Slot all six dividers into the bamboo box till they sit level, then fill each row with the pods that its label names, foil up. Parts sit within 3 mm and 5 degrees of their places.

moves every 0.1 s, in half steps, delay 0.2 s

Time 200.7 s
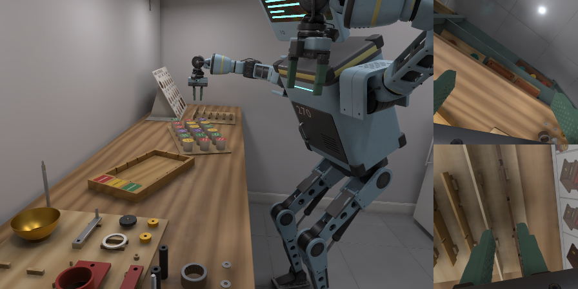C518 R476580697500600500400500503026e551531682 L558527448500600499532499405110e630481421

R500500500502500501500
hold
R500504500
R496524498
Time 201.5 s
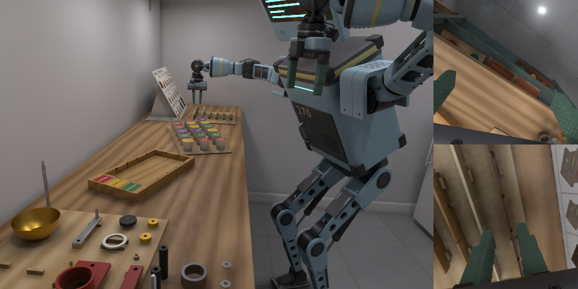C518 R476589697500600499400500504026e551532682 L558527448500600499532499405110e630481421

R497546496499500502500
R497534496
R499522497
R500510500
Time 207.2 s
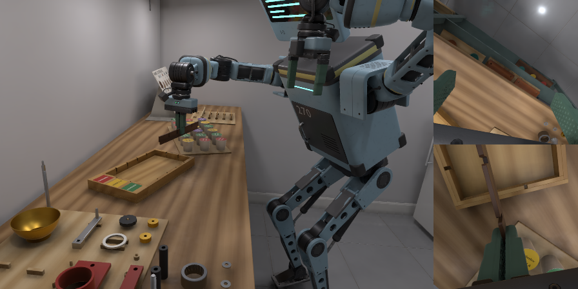C518 R471579518499600498409500542003e505525587 L558527448500600499532499405110e629481420

R499500497502500501500 B524529501
R498500499 B526532501
B527533502
B526532502
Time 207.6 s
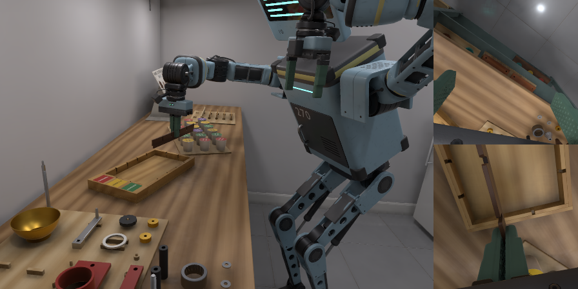C518 R466579504499600499409500542003e499525571 L553527433500600499533499406110e624481404

B524530502
B521526501
B517520501
B511514500
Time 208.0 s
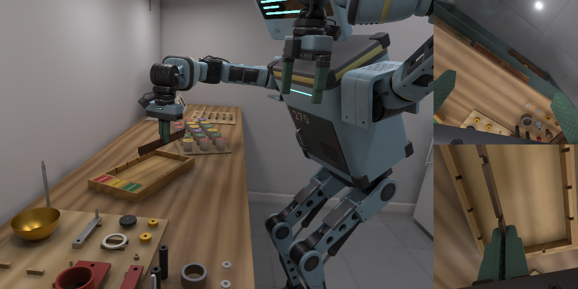C518 R460579486499600499409499542003e493525554 L548527416501600500533499406110e619481388

B505507500
hold
hold
hold
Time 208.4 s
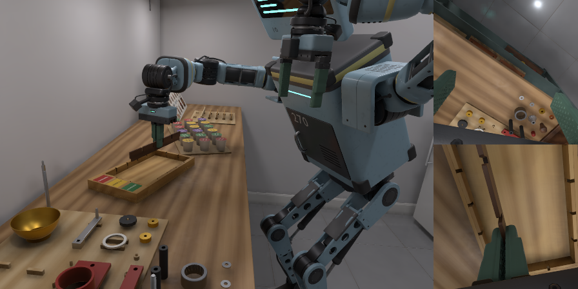C518 R457579479499600499409499542003e492525549 L545527409501600500533499406110e617481383

hold
hold
hold
hold
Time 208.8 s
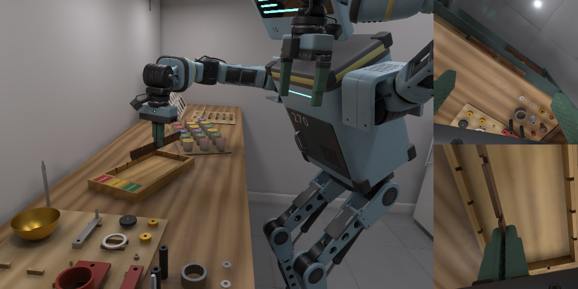C518 R458579480499600499409499542003e492525550 L546527410501600499533499406110e617481384

R498524499497500501500
R496548498494500503500
R496556500491500504500
R497546501492498502500
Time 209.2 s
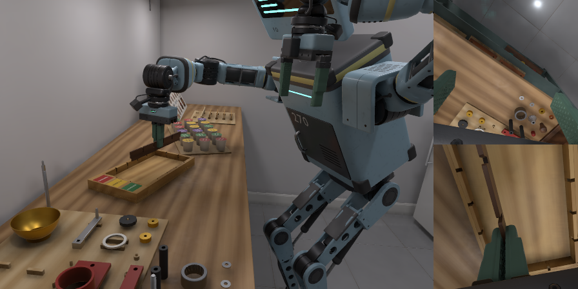C518 R458582480498600498409500542003e491528551 L546527410500600499533499406110e617481384

R500526500
R501508498
hold
hold
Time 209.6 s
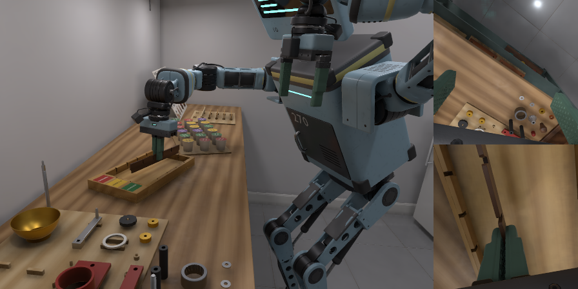C518 R457590480497600493409500541003e491531553 L546527410500600499533499406110e617481384

R499512502
R499524502
R500524500
R500516500499500502500
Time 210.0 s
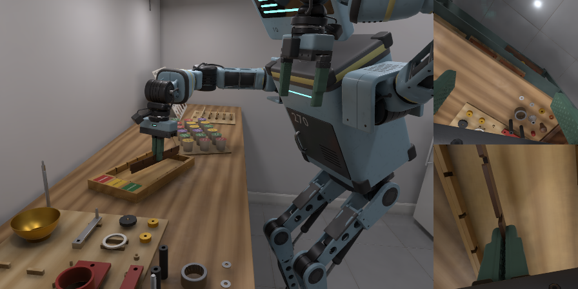C518 R457592480497600493409500541003e491533553 L546527410500600499533499406110e617481384

R500508500
hold
R500500500
hold
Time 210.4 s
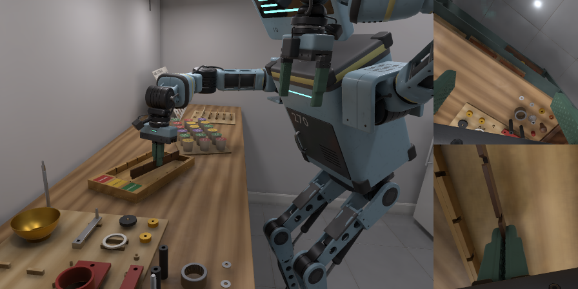C518 R457595480496600493409499541003e491534553 L546527410500600499533499406110e617481384

hold
R501502503
R503502504497502501500
R503502504
R503502504501500498500
R503508504505500498500
R501510503506500497500
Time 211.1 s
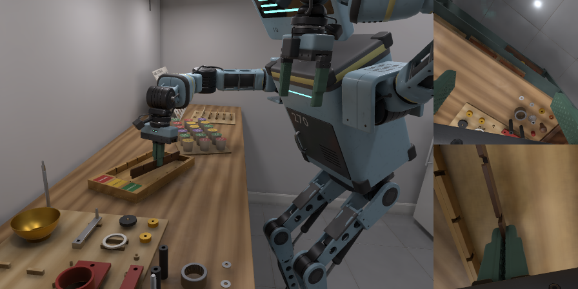C518 R457595480496600492409500541003e490534554 L546527410501600499533499406110e617481383

R502512501507500495500
R502510501506500497500
hold
R501504503
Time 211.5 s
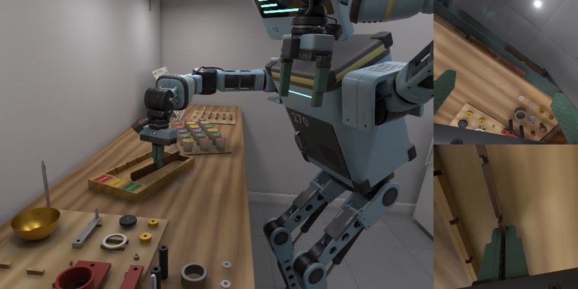C518 R457597480499600497409500541003e491535550 L546527410501600499533499406110e617481384

hold
hold
R499508502503502499500
R500512500
R500514500504500497500
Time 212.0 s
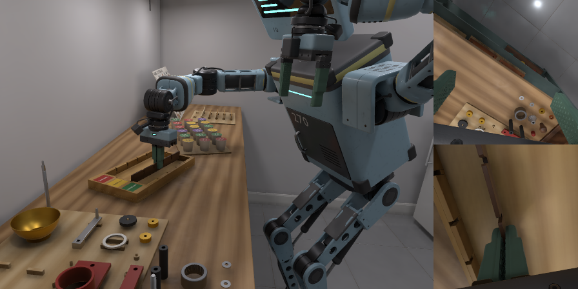C518 R457597480498600497409500541003e491535550 L546527410500600499533499406110e617481384

R500512500
R500512500
hold
hold
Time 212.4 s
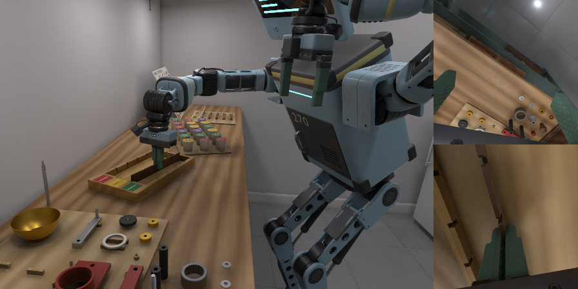C518 R457598480499600497409500541003e491536550 L546527410500600499533499406110e617481384

R501502503
R503494504
R501496503505500498500
R502500501505500498500
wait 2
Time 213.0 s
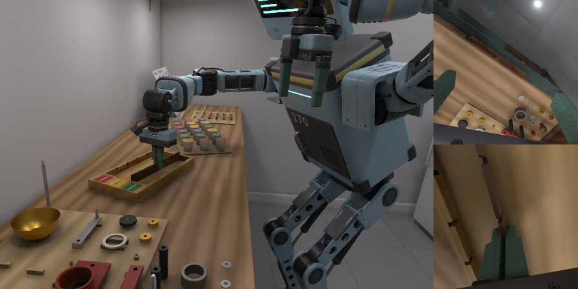C518 R457597480499600499409500541003e492535549 L546527410501600499533499406110e617481383

R499504502504502497500
hold
R497504501
R497504501503502499500
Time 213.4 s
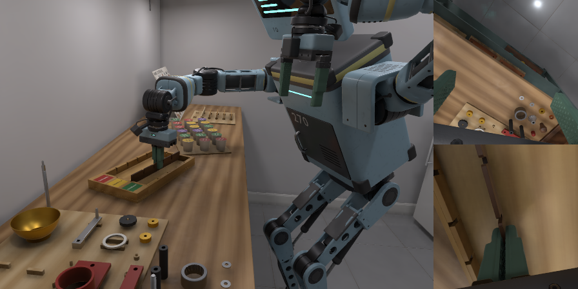C518 R457597480500600500409500541003e492535548 L546527410500600499533499406110e617481384

R499502502
R496500503500502500500
hold
R497500501
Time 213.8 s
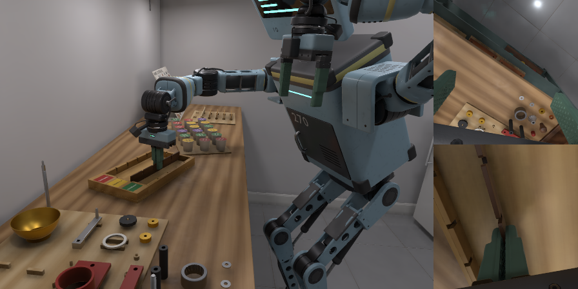C518 R457598480500600501409500542003e492535547 L546527410500600499533499406110e617481384

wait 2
R500504500
R501508498500500500500
R501510498
R501508498
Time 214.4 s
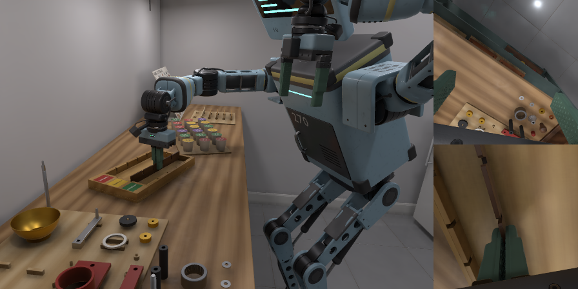C518 R457598480500600501409500542003e492536547 L546527410500600499533499406110e617481384

R501506498502500501500
hold
hold
hold
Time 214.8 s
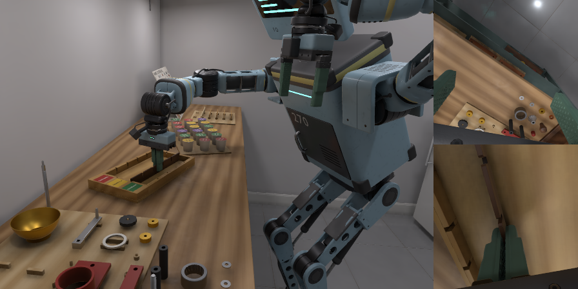C518 R457599480501600502409500542003e492536546 L546527410500600499533499406110e617481384

R500500500500500500500
hold
hold
hold
R500500500500500500523
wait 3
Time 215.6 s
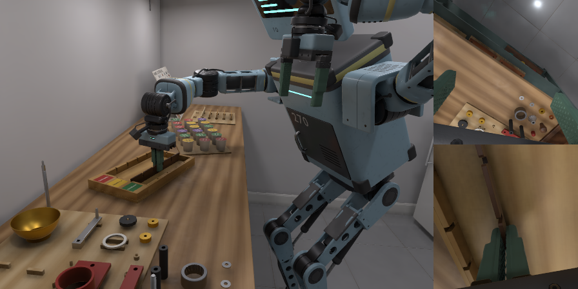C518 R457599480500600502409499541018e492536546 L546527410500600499533499406110e617481384

R500492500
R500474500498500499500
R503452504
R507432517
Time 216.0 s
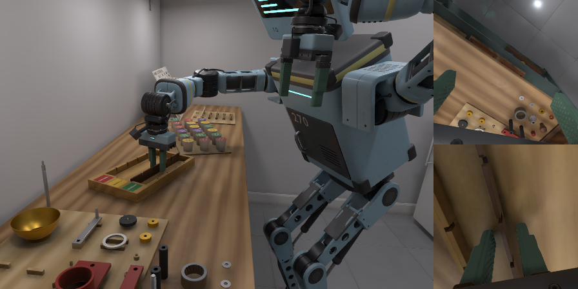C518 R457598480500600502409499541026e492535547 L546527410501600499533499406110e617481384

R512430541500498500500
R521446571499496502500
R529470593500494500500
R532488604500494500500
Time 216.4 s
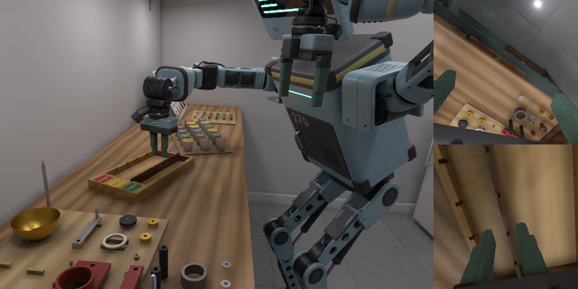C518 R459586484500600501409500541026e491529553 L546527410500600499533499406110e617481383

R533496607500494500500
R533498607501494498500
R535500608501494498500
R536500606e530494608
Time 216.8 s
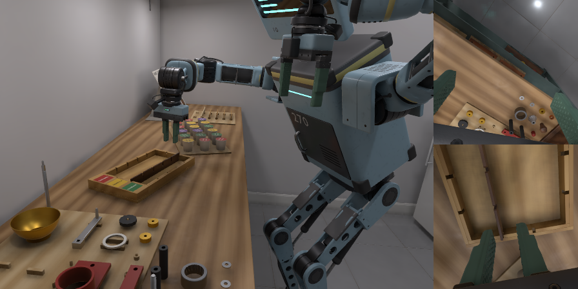C518 R466582506499600501407499537026e490526578 L546527410500600500533499406110e617481383

R534500605501496498500
R533500607501494498500
R535500608500494500500
R535500608500494500500
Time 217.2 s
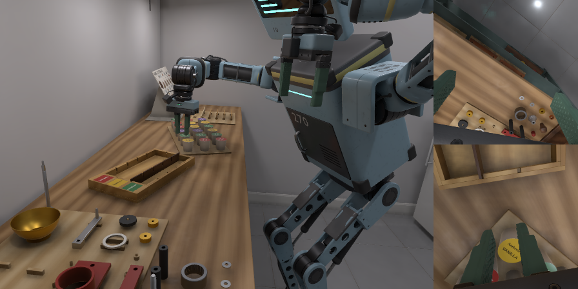C518 R474582532500600501406499533026e499526607 L546527410500600500533499406110e617481383

R535498608501494498500
R533498607501494498500
R533500607501494498500
R535500608501496498500
